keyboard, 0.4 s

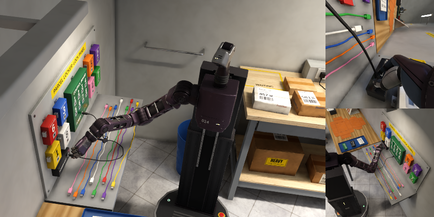R -348 1207 1204, -73 68 8, -10 0 -100, 1, tips 14 29 104, 14 49 105, 5 38 53, -8 36 47, -18 35 43. Base. Camera 2152, 5 59 80, 100 -8 0

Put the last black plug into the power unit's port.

> a2 w1 x1
